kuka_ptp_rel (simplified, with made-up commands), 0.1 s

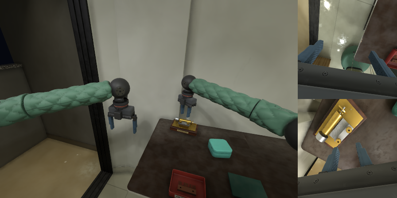R joints 87 16 -82 69 85 -96 94, 944 16 898, 0 0 -100, -67 -74 0, 40. L joints 89 63 -81 122 93 -97 60, 643 303 934, 0 0 -100, 0 -100 0, 110. Torso joints 534. Camera 153 31 1329, 88 26 -40, 28 -96 0

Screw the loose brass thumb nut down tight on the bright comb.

R: PTP_REL {A1 0.07, A2 2.23, A3 0.56, A4 3.17, A5 0.35, A6 -0.76, A7 0.93}
